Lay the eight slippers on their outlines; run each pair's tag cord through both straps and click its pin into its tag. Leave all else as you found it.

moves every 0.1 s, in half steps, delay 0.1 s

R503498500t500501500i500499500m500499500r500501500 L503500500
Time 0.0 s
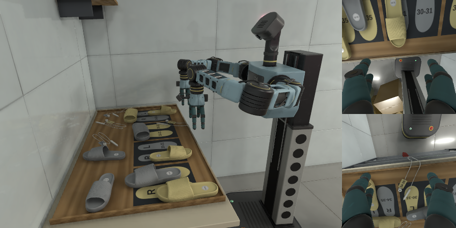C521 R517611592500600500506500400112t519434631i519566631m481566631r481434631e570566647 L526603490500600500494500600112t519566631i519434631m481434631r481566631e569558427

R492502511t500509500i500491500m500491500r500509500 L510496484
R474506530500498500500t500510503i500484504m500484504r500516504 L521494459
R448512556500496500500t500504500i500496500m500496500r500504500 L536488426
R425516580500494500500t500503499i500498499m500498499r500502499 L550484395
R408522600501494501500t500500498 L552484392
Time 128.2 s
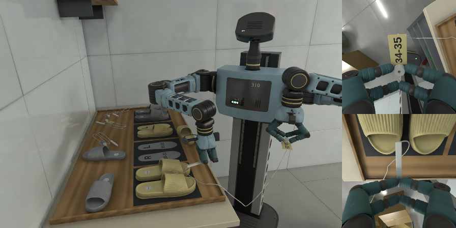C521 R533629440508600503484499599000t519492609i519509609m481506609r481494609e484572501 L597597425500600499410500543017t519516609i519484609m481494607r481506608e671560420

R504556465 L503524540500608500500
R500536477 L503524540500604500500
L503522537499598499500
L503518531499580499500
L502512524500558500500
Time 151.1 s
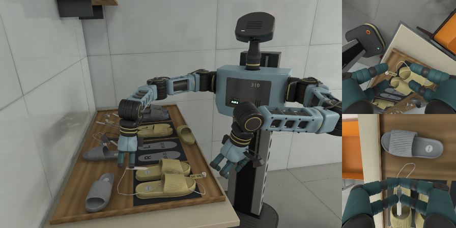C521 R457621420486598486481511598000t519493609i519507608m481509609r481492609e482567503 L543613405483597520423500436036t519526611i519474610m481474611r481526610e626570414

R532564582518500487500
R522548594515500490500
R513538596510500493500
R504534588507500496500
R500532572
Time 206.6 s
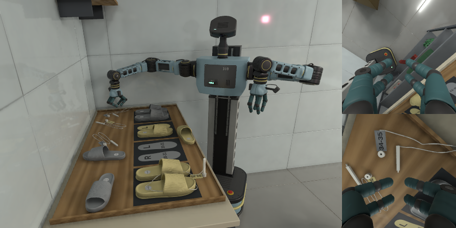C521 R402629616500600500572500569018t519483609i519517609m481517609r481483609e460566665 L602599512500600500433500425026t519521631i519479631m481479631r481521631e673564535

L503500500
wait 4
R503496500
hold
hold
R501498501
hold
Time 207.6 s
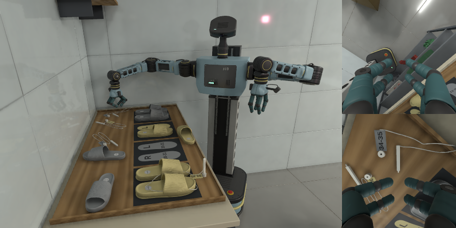C521 R402629616500600500572500569018t519483609i519517609m481517609r481483609e460566665 L603599512500600500433500425026t519521631i519479631m481479631r481521631e673564535

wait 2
R501516501
R500538500
R500562500
R500576500
R501572501
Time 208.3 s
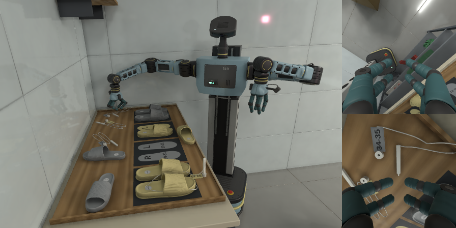C521 R401636616500600500572500569018t519483609i519517609m481517609r481483609e460566664 L603599512500600500433500425026t519521631i519479631m481479631r481521631e673564535

R501560501
R503542503
R503530503
R501516501
hold
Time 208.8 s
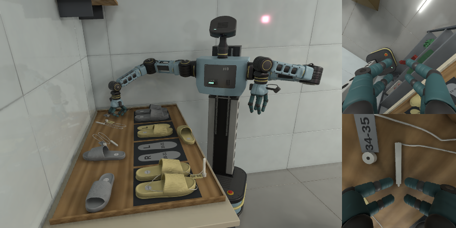C521 R401647616500600500572500569018t519483609i519517609m481517609r481483609e458567661 L603599512500600500433500425026t519521631i519479631m481479631r481521631e673564535

hold
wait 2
Rt500505500i500495500m500495500r500505500
hold
Rt500505500i500495500m500495500r500505500
Rt500505500i500495500m500495500r500505500
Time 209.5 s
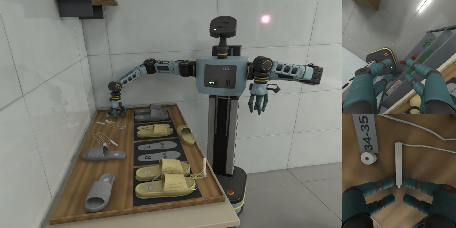C521 R401648616500600500572500569012t519486609i519514609m481514609r481486609e458568661 L603599512500600500433500425026t519521631i519479631m481479631r481521631e673564535

Rt500505500i500495500m500495500r500505500
Rt500505500i500495500m500495500r500505500
Rt500505500i500495500m500495500r500505500
Rt500501499i500499499m500499499r500501499
Rt500501498i500497497m500498498r500502498
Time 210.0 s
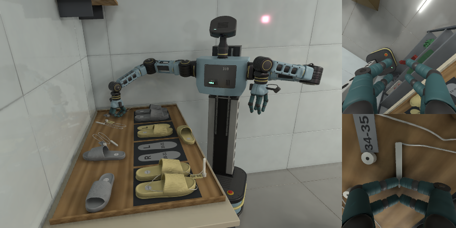C521 R401648616500600500572500569000t519492610i519509609m481507609r481493609e458567661 L603599512500600500433500425026t519521631i519479631m481479631r481521631e673564535

Rt500502497m500498497r500502497
Rt500503498i500496497m500497498r500503498
Ri500496498
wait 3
R507484493
R514472480
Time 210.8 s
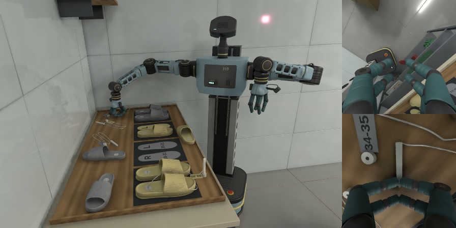C521 R401648616500600500572500569000t519492609i519509609m481506608r481494608e458568661 L603599512500600500433500425026t519521631i519479631m481479631r481521631e673564535

R525470452500502500500
R537480425
R545492405500504500500
R550498398
R551498396500504500500
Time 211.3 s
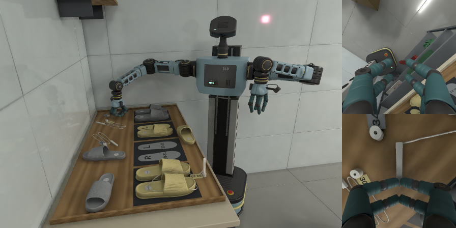C521 R406644605500600500573500569000t519493609i519509609m481506608r481494608e457568658 L603599512500600500433500425026t519521631i519479631m481479631r481521631e673564535

R552498398
R552498398
R552498398497504500500
R551498396
R551498396500504500500t500502499i500495496e488510427
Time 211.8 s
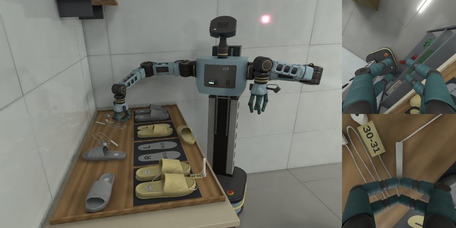C521 R417644583500600501574500567000t519493609i519509609m481506608r481494608e454571647 L603599512500600500433500425026t519521631i519479631m481479631r481521631e673564535

R551498396e490504418
R551498396500502500500e496508418
R551496396499504501500e499506415
R551498399e505510418
R546500410
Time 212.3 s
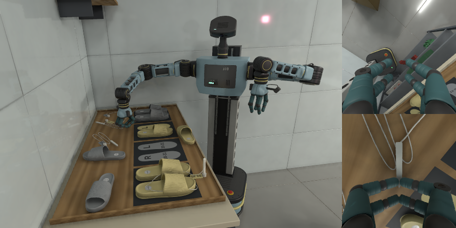C521 R426644563500600501576499565000t519492609i519509609m481506608r481494608e452573631 L603599512500600500433500425026t519521631i519479631m481479631r481521631e673564535

R537506427
R525516454500502500500
R514524477
R506520494
R503512500
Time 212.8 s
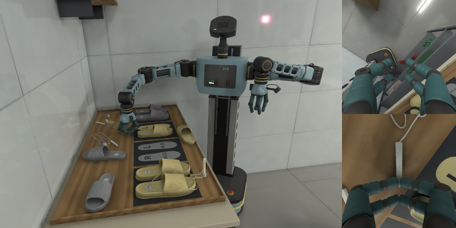C521 R434646546500600501577500564000t519492609i519509609m481506608r481494608e454575619 L603599512500600500433500425026t519521631i519479631m481479631r481521631e673564535

R501504501
hold
hold
Rt500502499i500496498m500498499r500502499
Rt500501500i500499500m500499500r500501500
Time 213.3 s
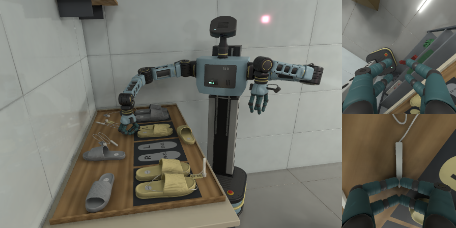C521 R434648546500600501577500564000t519492609i519509609m481506608r481494608e454575618 L603599512500600500433500425026t519521631i519479631m481479631r481521631e673564535

Rt500499500i500501500m500501500r500499500
Rt500496500i500503500m500503500r500497500
Rt500494500i500506500m500505500r500495500
Rt500491500i500510500m500509500r500491500
Ri500507500
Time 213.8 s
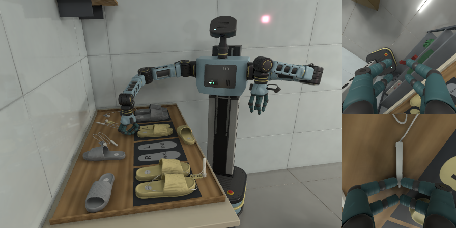C521 R434648546500600501577500564006t519489609i519511609m481509608r481491608e454576618 L603599512500600500433500425026t519521631i519479631m481479631r481521631e673564535

Rt500496500i500503500
hold
hold
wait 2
R501472501t500492501i500508501m500509501r500491501
R501442501
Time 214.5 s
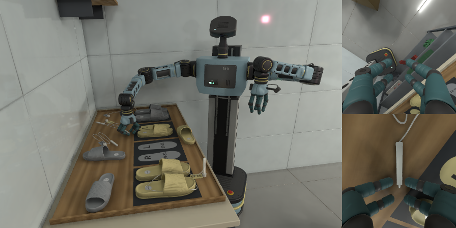C521 R434648546500600501577500564018t519483609i519517609m481516609r481484609e454576618 L603599512500600500433500425026t519521631i519479631m481479631r481521631e673564535

R501402501
R496374507t500497500
R473370527500498500500
R447384552
R419422577500496500500
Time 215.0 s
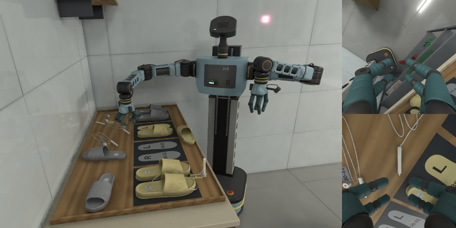C521 R433629547499600500577500564034t519475610i519525610m481525610r481475610e453570621 L603599512500600500433500425026t519521631i519479631m481479631r481521631e673564535

R399458597
R394486612500496500500
R394496620500496500500
R401498627500496500500
R410498633501496501500
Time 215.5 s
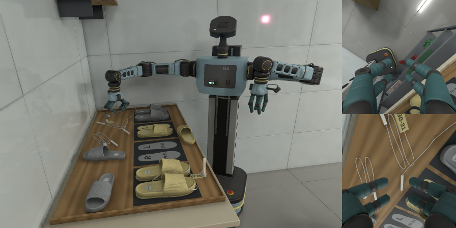C521 R413619567500600500575500566034t519474610i519525610m481525610r481475610e452568633 L603599512500600500433500425026t519521631i519479631m481479631r481521631e673564535

R418498638501496501500
R424498641501496501500
R430498644501496501500
R434502642
R441520632501498501500
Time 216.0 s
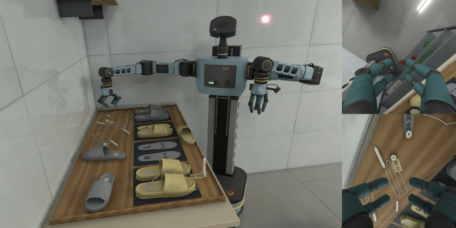C521 R395619595500600500573500568034t519474610i519525610m481525610r481475610e453568645 L603599512500600500433500425026t519521631i519479631m481479631r481521631e673564535

R449540615501498501500
R467554577
R485554541
R496538516
R501520504
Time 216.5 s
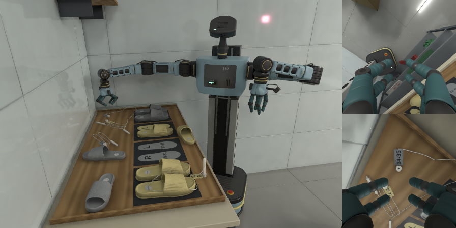C521 R385627616500600500572500569034t519474610i519525610m481525610r481475610e454569649 L602599512500600500433500425026t519521631i519479631m481479631r481521631e673564535

hold
hold
hold
R501518501
R499540501
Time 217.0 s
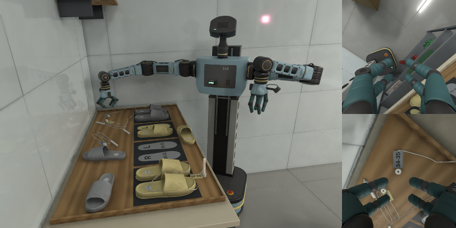C521 R385630617500600500572500569034t519474610i519525610m481525610r481475610e454569649 L603599512500600500433500425026t519521631i519479631m481479631r481521631e673564535

R499566501
R499578501
R501572501
R501556501499500501500
R501540501
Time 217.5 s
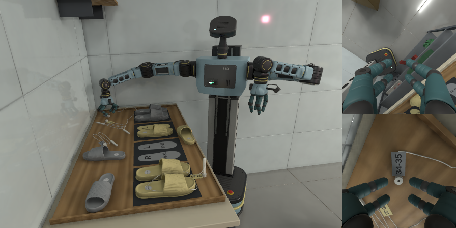C521 R385644617500600500572499569034t519474610i519525610m481525610r481475610e453572646 L602599512500600500433500425026t519521631i519479631m481479631r481521631e673564535

R501528501
R501516501
hold
hold
Ri500501500
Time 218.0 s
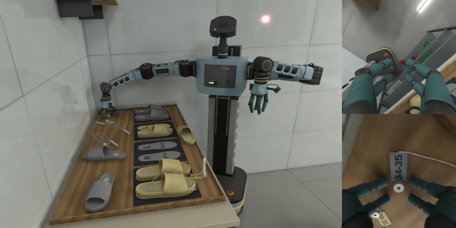C521 R384649617500600500572500569034t519474610i519525610m481525609r481475610e453573644 L603599512500600500433500425026t519521631i519479631m481479631r481521631e673564535

hold
hold
Rt500504500i500495500m500495500r500505500
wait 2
Rt500506500i500495500m500495500r500505500
Ri500495500m500495500r500505500
Rt500505500i500495500m500495500r500505500
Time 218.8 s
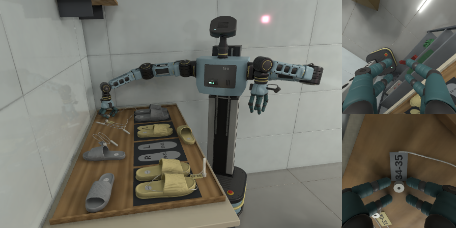C521 R384649617500600500572500569023t519480609i519519609m481519609r481481609e453573644 L603599512500600500433500425026t519521631i519479631m481479631r481521631e673564535

Rt500505500i500495500m500495500r500505500
Rt500505500i500495500m500495500r500505500
Rt500501500i500499500m500495500r500505500
Rt500500499i500500499m500495500r500505500
Rm500495500r500505500
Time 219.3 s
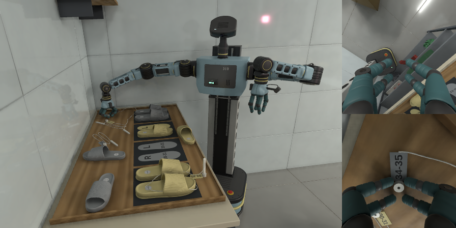C521 R384649617499600500572500569016t519484610i519516610m481513609r481487609e453573644 L603599512500600500433500425026t519521631i519479631m481479631r481521631e673564535

Rm500495500r500505500
Rm500495500r500505500
Rm500497500r500503500
Rt500502499i500497499m500499498r500501498
Rt500503498i500495497m500497496r500503496
Rt500504498i500494497m500496496r500504496
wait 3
R504472499
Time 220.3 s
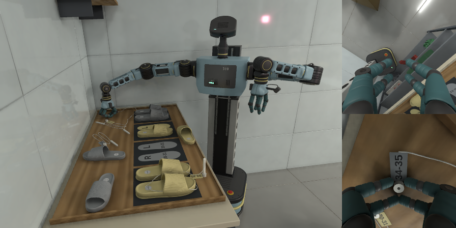C521 R384649617500600500572500569017t519483609i519516609m481506607r481494607e453573644 L603599512500600500433500425026t519521631i519479631m481479631r481521631e673564535

R506442497
R507406493
R508380491
R510366490
R511360489
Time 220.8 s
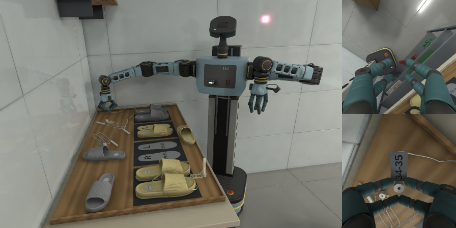C521 R385634615499600500572501569017t519484609i519517609m481506607r481494607e454570648 L603599512500600500433500425026t519521631i519479631m481479631r481521631e673564535

R515362481
R524364470
R540372450
R556378431
R572394411
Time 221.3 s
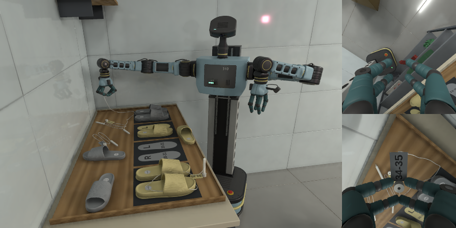C521 R389606609499600500572501569017t519484609i519517609m481506607r481494607e454567649 L603599512500600500433500425026t519521631i519479631m481479631r481521631e673564535

R585406399
R596420393
R606428394500500497500e497482460
R616440398t500504498i500493496r500504498e497474469 Le499498501
R626448408e501468476
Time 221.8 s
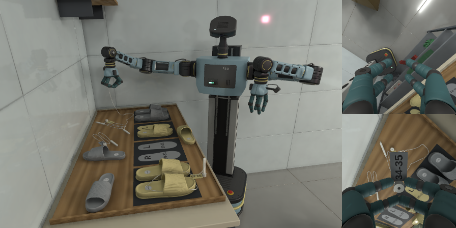C521 R407588588499600500572501569017t519484609i519517609m481506607r481494607e453564643 L603599512500600500433500425026t519521631i519479631m481479631r481521631e673564535

R636460418e501470482
R645468426e501476482
R652478436
R656488443
R661494450
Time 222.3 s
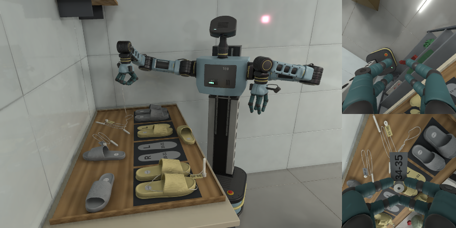C521 R436581571499600500572501569016t519484609i519516609m481506607r481494608e453559639 L603599512500600500433500425026t519521631i519479631m481479631r481521631e673564535

R661498453
R661498456
R661500456e505472446
R661500456
R661500456
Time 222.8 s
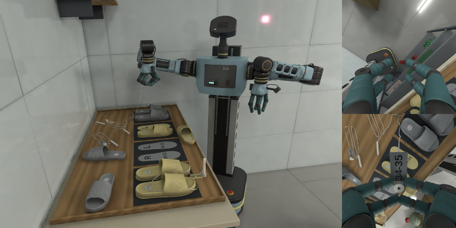C521 R468580561499600500572501569016t519484609i519516609m481506607r481494608e453556631 L603599512500600500433500425026t519521631i519479631m481479631r481521631e673564535

R658500458
R649500461
R623500469
R592500478e525474443
R556500488
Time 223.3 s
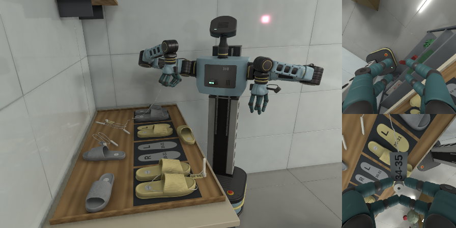C521 R498581552499600500572501569016t519484609i519516609m481506607r481494608e457549614 L603600512500600500433500425026t519521631i519479631m481479631r481521631e673564535

hold
hold
hold
hold
hold
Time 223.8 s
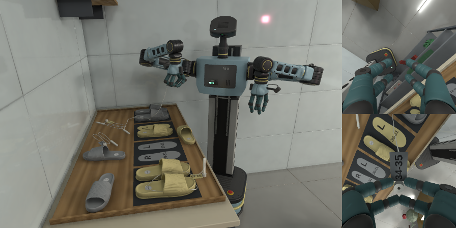C521 R503581551500600500572500569016t519484609i519516609m481506607r481494608e459546610 L603599512500600500433500425026t519521631i519479631m481479631r481521631e673564535

hold
R499500501
hold
hold
hold
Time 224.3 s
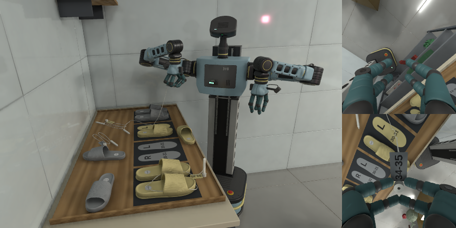C521 R503581551500600500572500569016t519484609i519516609m481506607r481494608e459546611 L603599512500600500433500425026t519521631i519479631m481479631r481521631e673564535

hold
hold
hold
hold
hold
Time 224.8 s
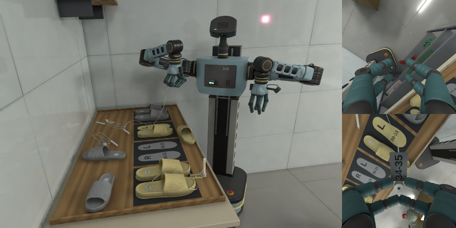C521 R503581551500600500572500569016t519484609i519516609m481506607r481494608e459547611 L603599512500600500433500425026t519521631i519479631m481479631r481521631e673564535

hold
hold
Lt500501501m500499501r500501501
Lt500509503i500491503m500491503r500509503
Lt500524504i500476504m500476504r500524504
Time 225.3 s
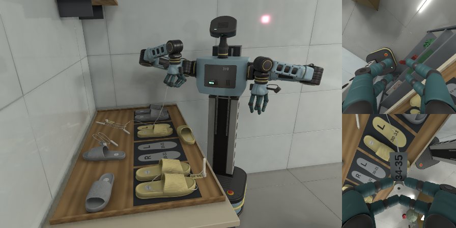C521 R503581551500600500572500569016t519484609i519516609m481506607r481494608e459547611 L603599512500600500433500425027t519522631i519479631m481478631r481522631e673564535

Lt500535501i500463501m500463501r500537501
Lt500535498i500463498m500463498r500537498
Lt500524496i500474496m500474496r500526496
hold
hold
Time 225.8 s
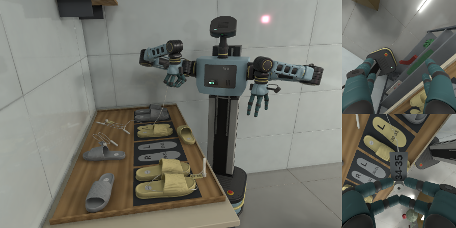C521 R503581551500600500572500569016t519484609i519516609m481506607r481494608e459547611 L603599512500600500433500425110t519564632i519437632m481437632r481563632e673564535

Rm500497498r500503498
hold
B500500499
B500502495
B501504489
B502507482
B503509475
